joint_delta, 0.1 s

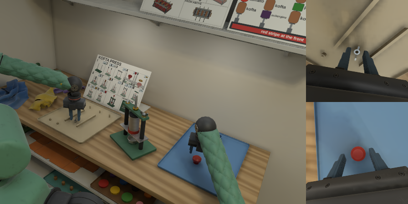R joints -4 76 31 120 80 -102 -150, 577 -626 69, 34 -4 -94, -13 -99 0, 60. L joints 126 27 -125 105 -61 69 69, 739 59 31, 0 1 -100, 13 -99 -1, 31. Torso joints 383. Base. Camera -399 -463 843, 87 7 -48, 14 -98 11

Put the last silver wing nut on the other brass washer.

R500500501500500499500500 L492501498503494490503500 B500500500
